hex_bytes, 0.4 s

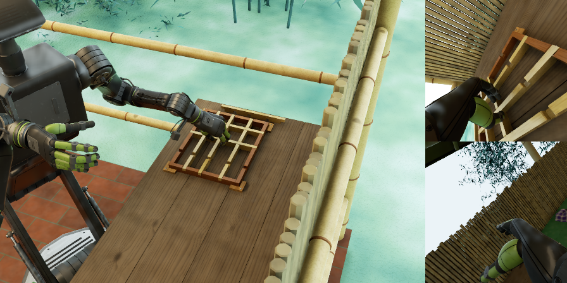R -283 701 810, 96 11 24, 26 -15 -95, 96, tips 15 -12 123, 21 106 124, 4 106 125, -13 107 122, -28 104 102. L -13 1179 1337, 18 90 39, -93 2 38, 26, tips 15 -26 125, 24 -67 125, 6 -67 125, -10 -40 65, -21 -39 60. Base. Camera 1998, -2 66 75, 100 3 0

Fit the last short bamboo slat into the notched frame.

7FF8028068008008000008008008008008008008008008008008008008008008005987097FC60986E471BBA8008008008008008008008008008017F4808800800800800800800
